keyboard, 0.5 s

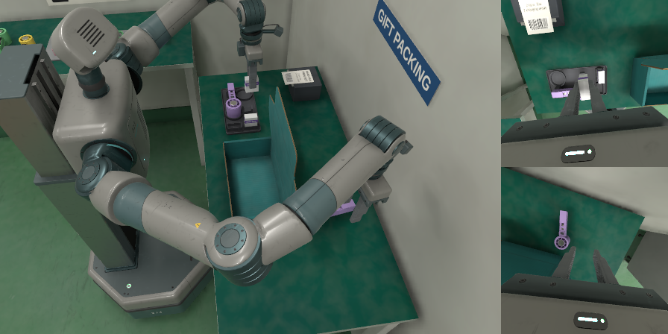R 250 767 452, 0 100 0, 28 -1 -96, 44. L 5 812 989, 1 100 1, 19 1 -98, 21. Base. Camera 977, 0 80 60, 100 0 0

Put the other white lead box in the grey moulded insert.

R> f1 s1 L> a46 f48 s49 e2 x2
